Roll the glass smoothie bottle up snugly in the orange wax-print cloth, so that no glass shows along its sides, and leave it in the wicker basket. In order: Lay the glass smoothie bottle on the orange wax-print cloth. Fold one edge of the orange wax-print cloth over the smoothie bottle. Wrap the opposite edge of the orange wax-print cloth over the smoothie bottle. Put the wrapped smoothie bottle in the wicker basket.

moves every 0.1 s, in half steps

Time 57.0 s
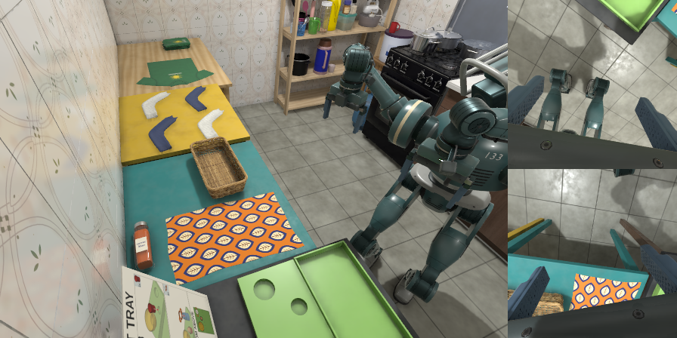C542 R578628453500600499568499427110e602596520 L612625370500600500431500573110e685584364

hold
R499500502
R495500504497506501500
R485500510496514500500
R477500517491522500500
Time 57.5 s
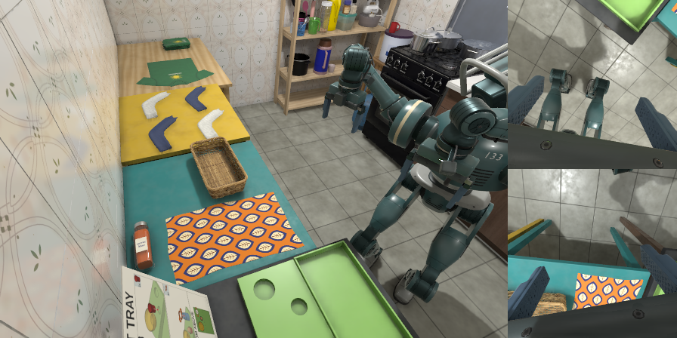C542 R577628454500600498565498424110e602597521 L612625370500600500431500573110e685584364

R468500523488530500500e505520524
R462502531487538499500e507524529
R455506539484544496500e505534532
R449512542481550494500e502544533
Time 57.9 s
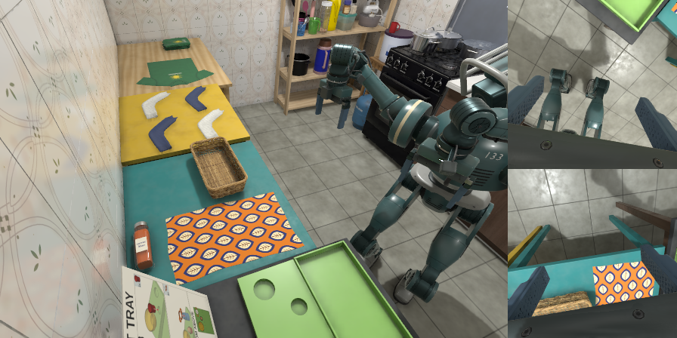C542 R569629460500599487541488410110e602604528 L612625370500600500431500573110e686584364

R444520546480556491500e499552534
R442528545479560488500e497556530
R439538543478562485500e494562527
R437548538480562482500e489568519
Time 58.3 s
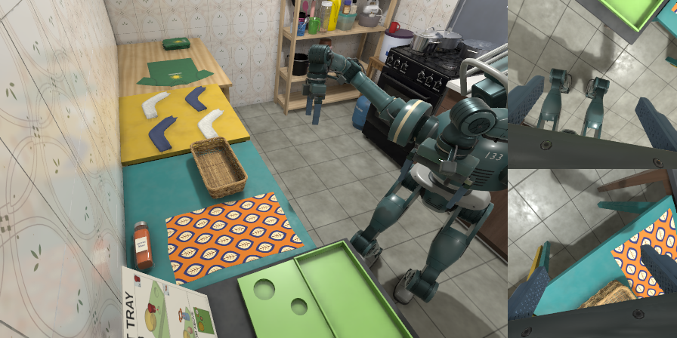C542 R556635470500596470496470405110e602616535 L612625370500600500431500573110e686584363

R438558529481562477500e484574512
R440566517483562474500e478574502
R444572501486558472500e471572490
R447576484490556469500e466566478
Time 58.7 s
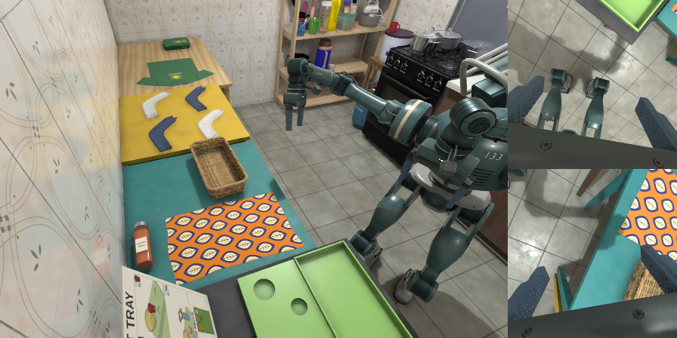C542 R542649474502590457448465423110e597633535 L612625370500600500431500573110e686584363

R449576469493552468500e463562468
R454572455496548470500e461554459 Le500500500
R459564442500544472500e459544451
R463552431504540477500e458532444
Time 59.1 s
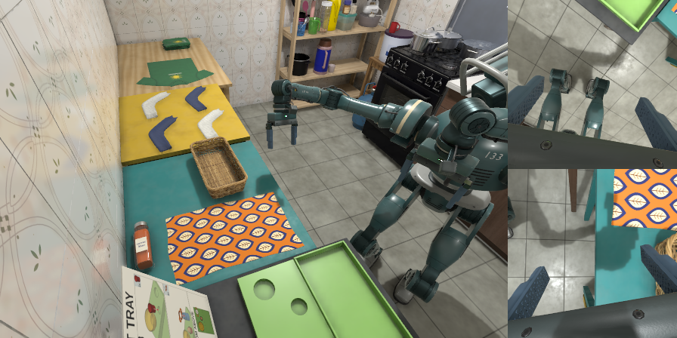C542 R532665464507588453416479449110e588645526 L612625370500600500431500573110e686584364

R466544426506538481500e460520441
R469534425509536484500e463506440
R475524426511532488500e467500440
R478512430514528492500e470490439
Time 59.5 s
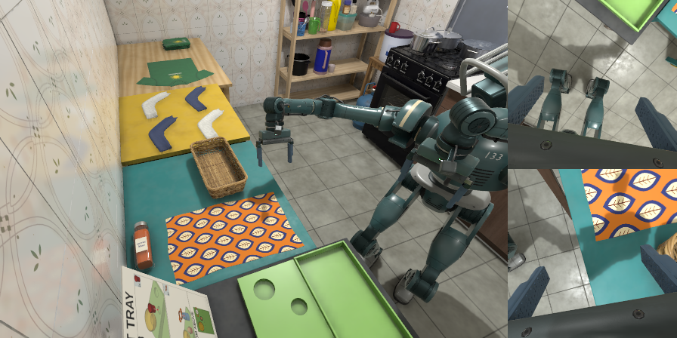C542 R525672447506590457404494473110e580647512 L612625370500600500431500573110e686584364

R479504435512526495500e474482444
R480496442512524500500e482484451
R484492452511522501500e485482457
R485490462510520503500e487480463
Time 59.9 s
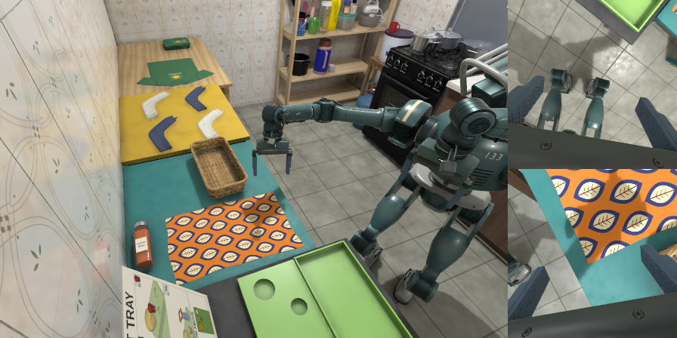C542 R521672434501594465400498491110e575643500 L612625370500600500431500573110e685584364

R486488469509516505500e489482466
R489488475505512503500e492486474
R494492483503508502500e498490483
R496496491503506502500e500492491
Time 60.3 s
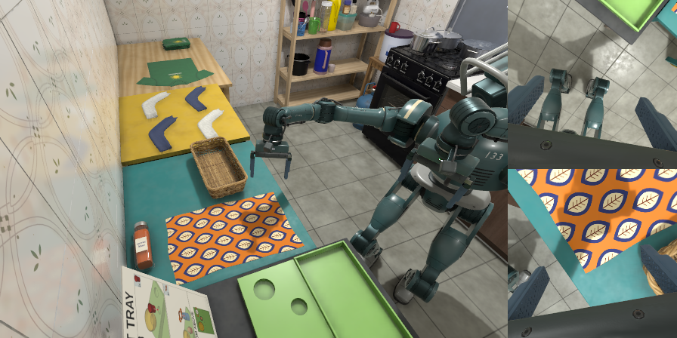C542 R519670429496595470400496501110e574640494 L612625370500600500431500573110e686584363

hold
hold
hold
hold
hold
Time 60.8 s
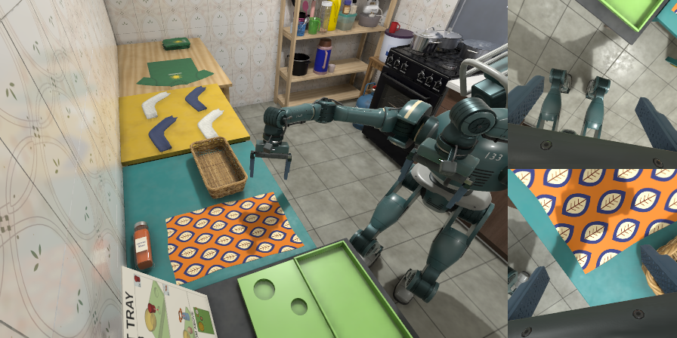C542 R518670428495596471400495502110e573640494 L612625370500600500431500573110e685584364

B501499501
B502496502
B504492504
B505489506
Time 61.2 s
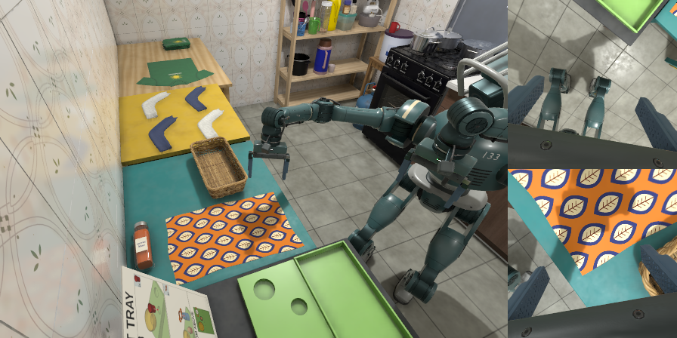C542 R516670428495596471400495501110e571640494 L611625370500600500431500572110e684584364

B507486507
B509483509
B510480511
B511477512
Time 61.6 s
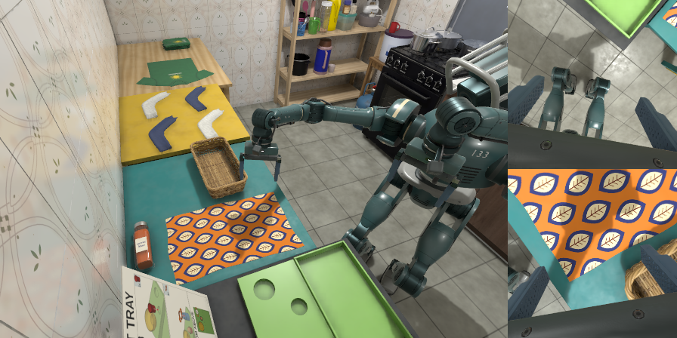C542 R508670425496596471400495498110e562640493 L605625371500600500428500570110e679584367

B513475513
B514473514
B516470516
R500500500 B517468517
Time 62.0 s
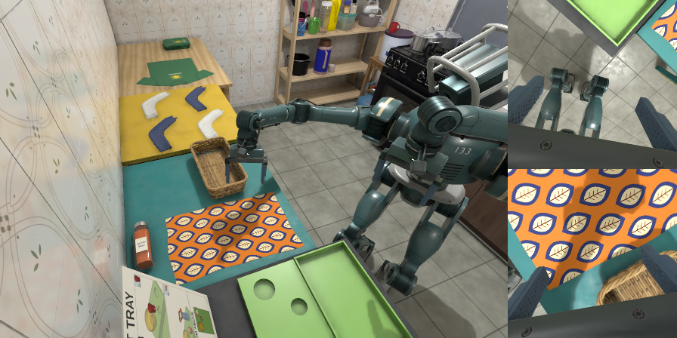C542 R496670421497596471400495493110e548640491 L595625371500600500425500567110e669584370

B517467518
B517466518
B519464519
B519463519
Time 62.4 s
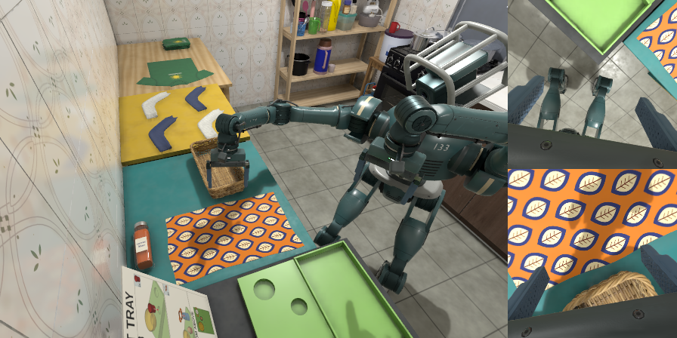C542 R481669415499596470401495488110e529640488 L582625371500600500422500562110e657584374

B520463520
B520463520
B520462521
B520461521
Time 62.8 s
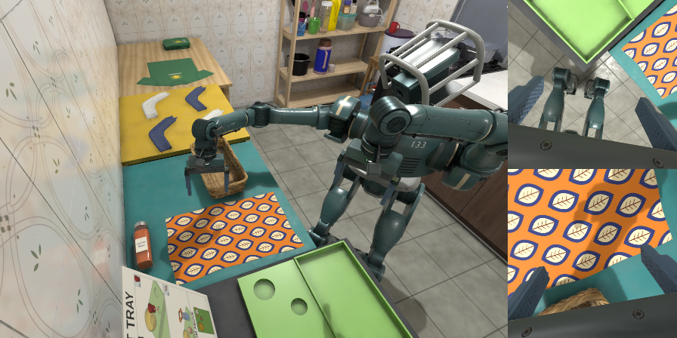C542 R465670408501596471402495481110e508640483 L569625370500600500418500557110e644584378

B519462520
B519463520
B519465519
B519465518
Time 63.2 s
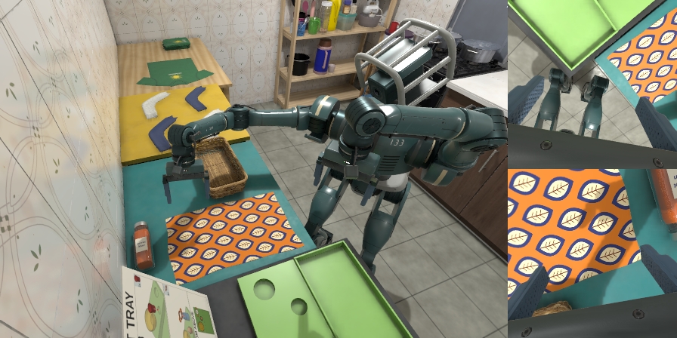C542 R451670399503596471403495476110e489640478 L557625368500600500415500552110e630584381

B517467517
B516468517
B515471516
B514473515
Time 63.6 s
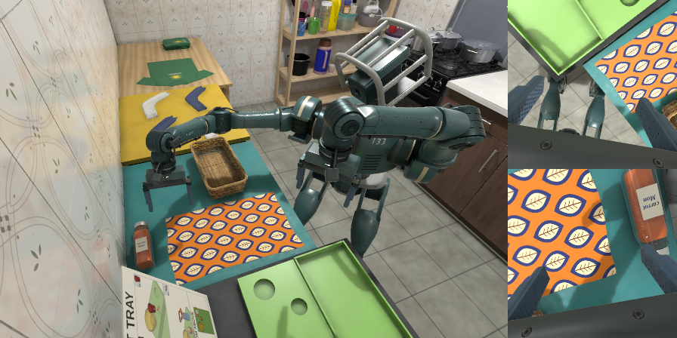C542 R439670392504596471405495471110e472640472 L546625366500600500412500547110e619584382

B513475513
B512477512
B510480510
B508483509
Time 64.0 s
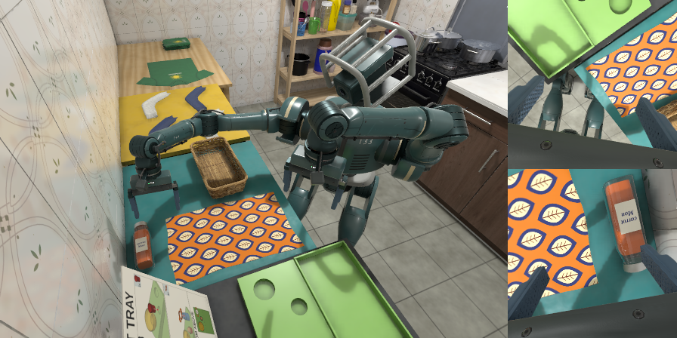C542 R430670386505596471406495467110e461640467 L539625364500600500410500544110e610584383

B507486507
B506489506
B504493504
B502496503
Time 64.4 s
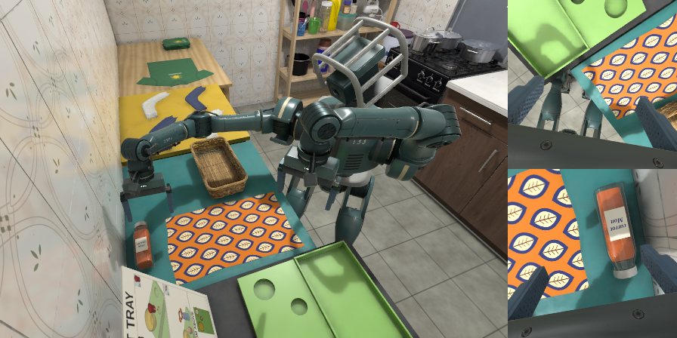C542 R427670384506596471406495466110e455640464 L535625363500600500410500543110e606584383

hold
hold
R488520489500500500462 L537524507500504500484
R476542477500498500500 L574550515500508500468
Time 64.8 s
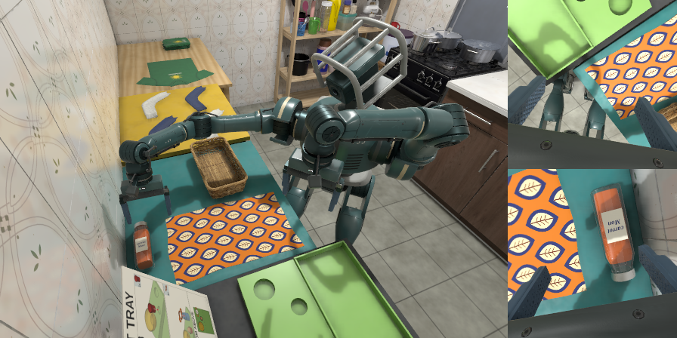C542 R425673382506596471406496465101e455640463 L541629365500600500411500545102e610583382

R475550472 L591558515500510500500
R473548475 L587558517500512500463e594492484
R474550476 L584560518501512498500e587498489
R477550475499498502500 L582564517501510498477e581508486
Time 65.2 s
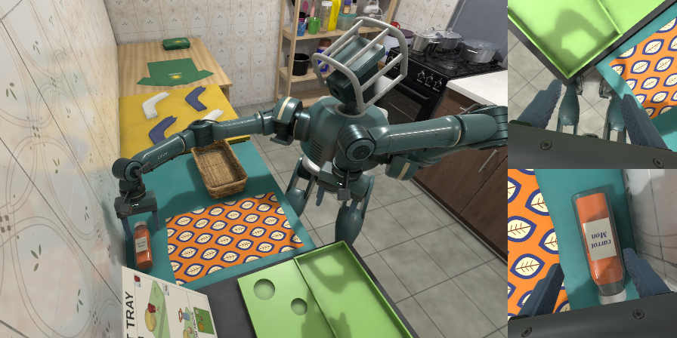C542 R420684376506596471407496465072e457643455 L560642368500600500415500552066e632582378

R487552479 L576570516501508498500e572514486
R495556481 L574576515501508498490e567518487
R499558481 L568578513500508500500e558522487
R501554482500500500460 L566582514500508500496e552526486
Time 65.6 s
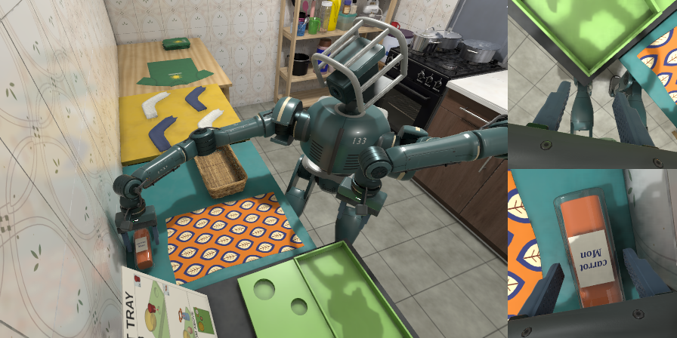C542 R418696372506596471407495464071e459647449 L576659372499600500418500557048e647586375

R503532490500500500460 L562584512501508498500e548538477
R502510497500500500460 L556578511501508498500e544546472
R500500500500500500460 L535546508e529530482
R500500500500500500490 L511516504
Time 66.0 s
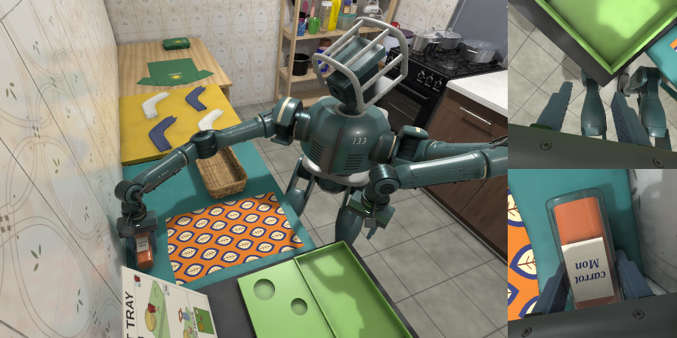C542 R419699371506596471407495464052e460649447 L585672374500600500421500561048e656593371

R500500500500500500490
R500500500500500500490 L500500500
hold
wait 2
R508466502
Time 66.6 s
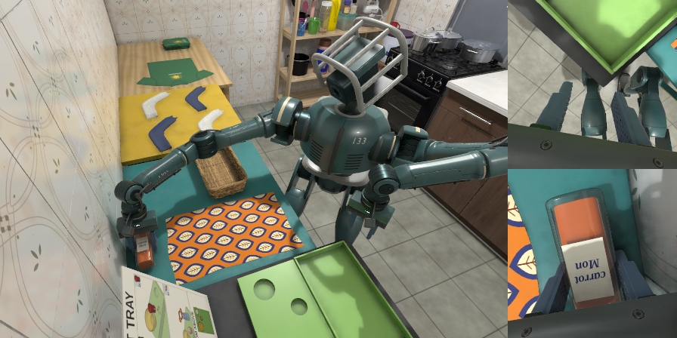C542 R419699371506596471407495464052e460649447 L585672374500600500421500561048e656594371

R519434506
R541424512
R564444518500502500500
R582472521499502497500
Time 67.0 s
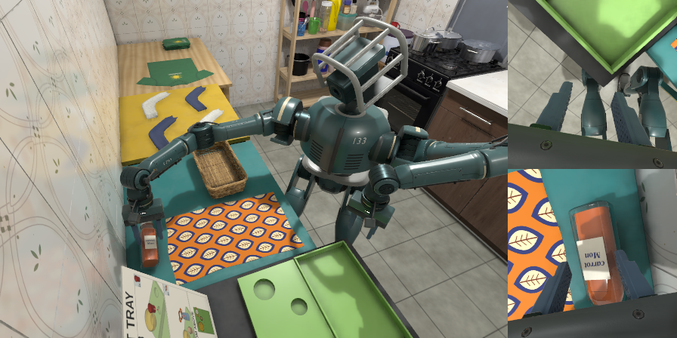C542 R427685373506596471407495464053e457645456 L585672374500600500421500561048e656594371

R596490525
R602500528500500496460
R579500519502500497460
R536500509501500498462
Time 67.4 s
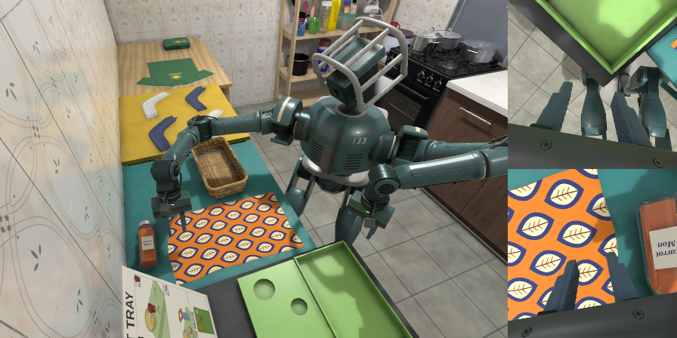C542 R447684379507595471406496465029e454646468 L585672374500600500421500561048e656594371

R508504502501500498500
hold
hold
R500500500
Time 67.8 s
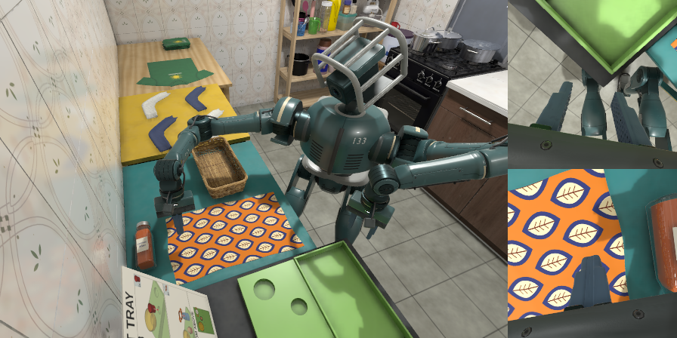C542 R448684379507596471406497465000e454646468 L585672374500600500421500561048e656594371

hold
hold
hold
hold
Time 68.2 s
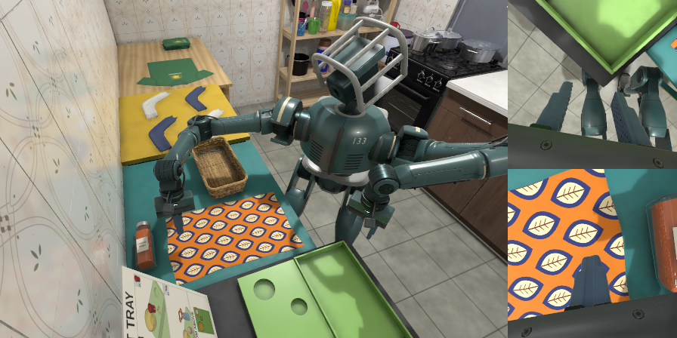C542 R448684379507596471406497465000e454646468 L585672374500600500421500561048e656594371

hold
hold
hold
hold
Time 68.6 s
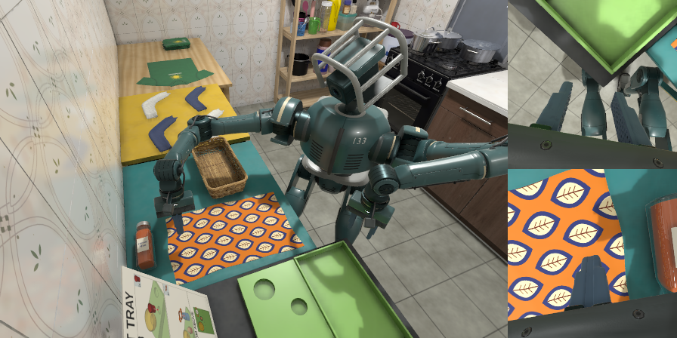C542 R448684379507596471406497465000e454646468 L585672374500600500421500561048e656594371

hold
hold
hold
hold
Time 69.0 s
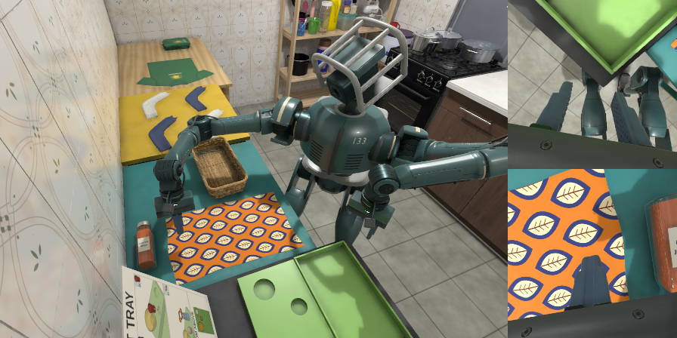C542 R448684379507596471406497465000e454646468 L585672374500600500421500561048e656594371

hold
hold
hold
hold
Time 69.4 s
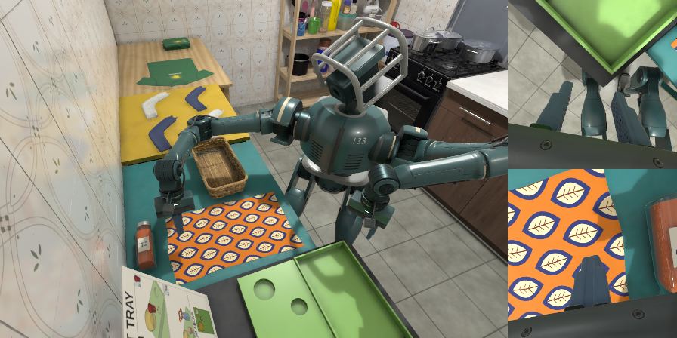C542 R448684379507596471406497465000e454646468 L585672374500600500421500561048e656594371

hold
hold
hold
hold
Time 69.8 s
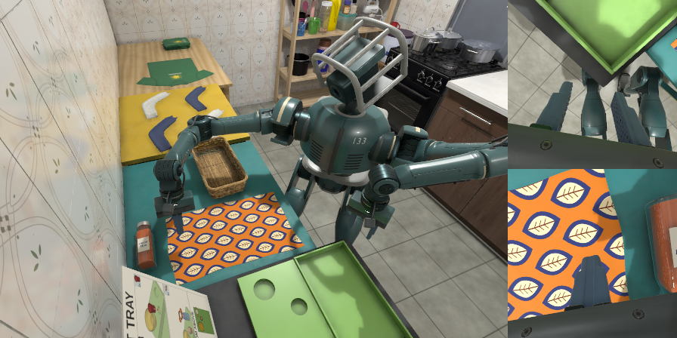C542 R448684379507596471406497465000e454646468 L585672374500600500421500561048e656594371

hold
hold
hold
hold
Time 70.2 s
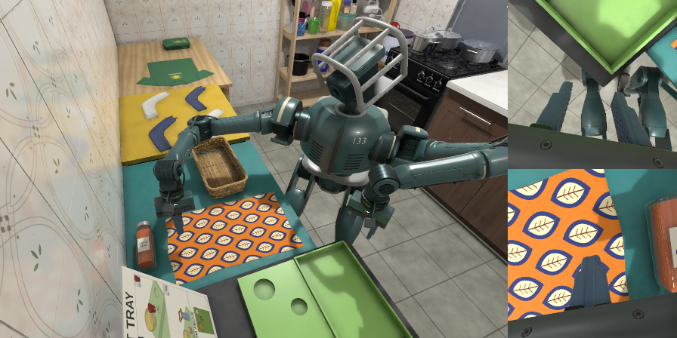C542 R448684379507596471406497465000e454646468 L585672374500600500421500561048e656594371

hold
R496500500500500500540
R479496497500500500540
R457490494500500500540
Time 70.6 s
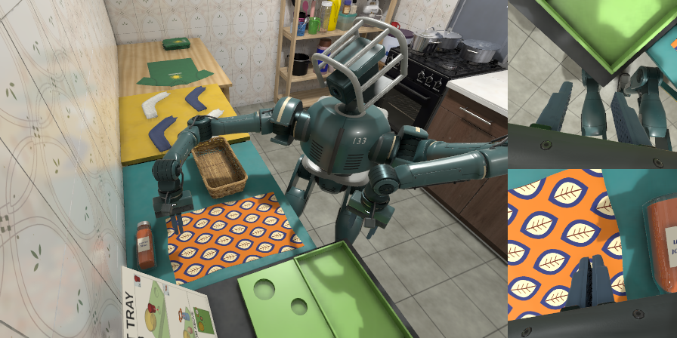C542 R446684379507596471406497465008e454646467 L585672374500600500421500561048e656594371

R447490493500500500540
R446492494500500500540
R446496494500502500540
R445500492500502500540
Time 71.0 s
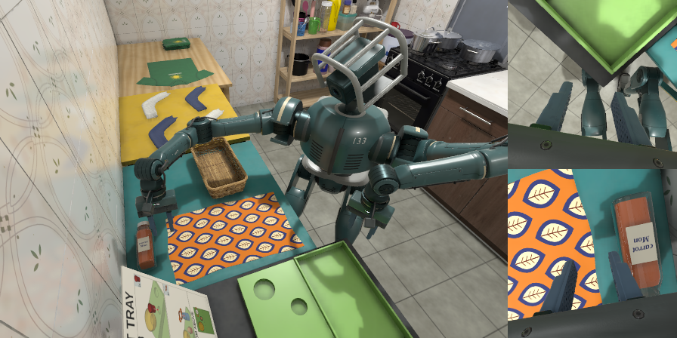C542 R434682377508595471406497465044e455645462 L585672374500600500421500561048e656594371

R447506493500502500500
R447510493500502500500
R451516493500502500500
R459526491
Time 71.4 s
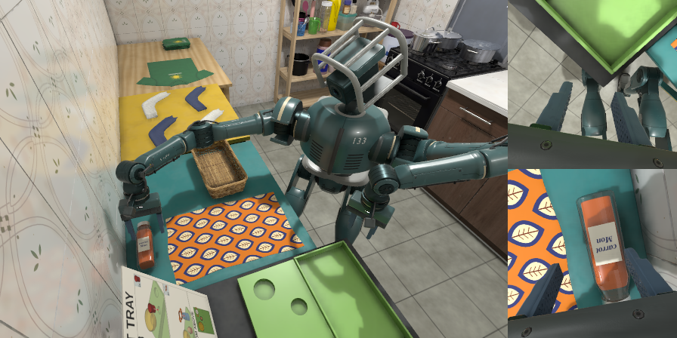C542 R422684376508595471406498467074e457644454 L585672374500600500421500561048e656593371

R477540487500502500500
R495552485
R503556483
R504552484
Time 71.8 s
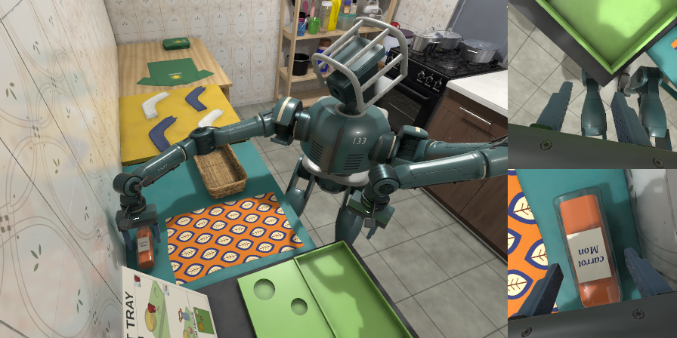C542 R420695372508595471405498467075e459648449 L585672374500600500421500561048e656594371

R503532490
hold
hold
R500498500500500500460
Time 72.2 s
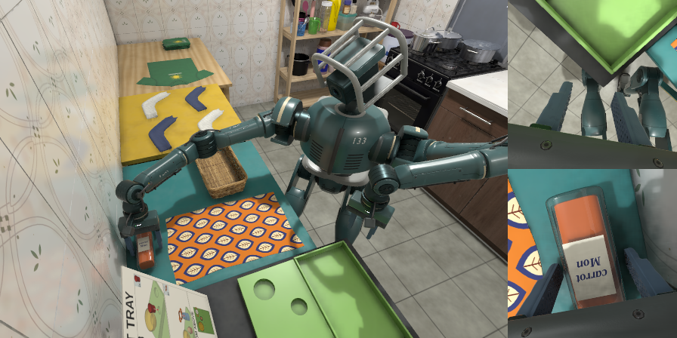C542 R420699371508595471405498467075e460649448 L585672374500600500421500561048e656594371

R500500500500500500460
R500500500500500500460
R500500500500500500460
R500500500500500500460
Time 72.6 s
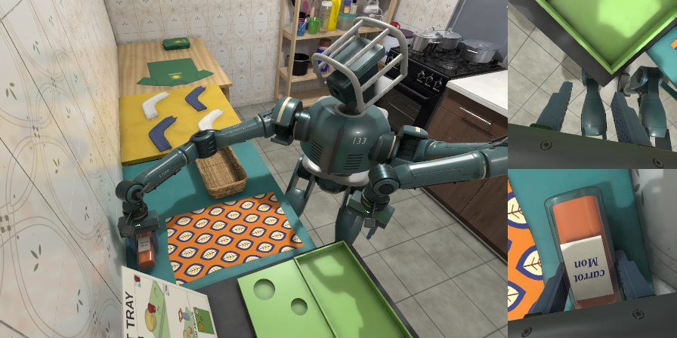C542 R420699371508595471405498468052e460649448 L585672374500600500421500561048e656594371

R500500500500500500490
R500500500500500500490
R500500500500500500490
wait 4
R506468501
R516438504
